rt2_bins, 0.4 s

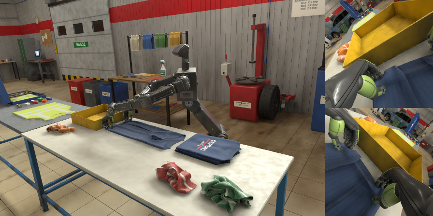R 551 65 18, 4 10 -99, 98 -20 1, 27, tips 15 23 124, 21 64 126, 4 66 125, -12 67 121, -28 68 109. L 665 224 19, -5 -9 -99, -88 48 0, 25, tips 15 -27 124, 21 -67 125, 4 -66 125, -12 -67 122, -28 -72 110. Base. Camera -47 2042 729, 13 -95 -29, -99 -12 -6

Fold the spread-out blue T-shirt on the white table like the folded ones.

0 125 129 128 128 128 128 228 128 132 128 128 122 128 128 123 128 128 123 128 128 123 128 125 130 127 128 128 128 224 128 124 128 128 133 128 128 133 128 128 133 128 128 133 128 128 128 128
